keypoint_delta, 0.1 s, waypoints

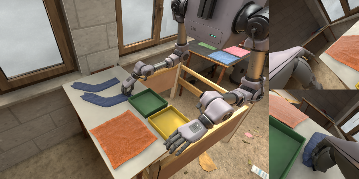R -49 746 866, -5 100 -3, -87 -6 -50, 0, tips 16 50 117, 22 60 124, 5 59 123, -12 61 122, -31 62 109. L 186 599 371, -26 96 -7, 89 26 38, 96, tips 15 12 123, 26 -105 124, 5 -106 125, -16 -106 122, -40 -102 103. Base. Camera 759, 0 63 78, 100 0 0

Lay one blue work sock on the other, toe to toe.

R498502496500500503500500503t504519490i498481493m500493498r500497500l501497500 L500500500t500500500i500500500m500500500 B500500500
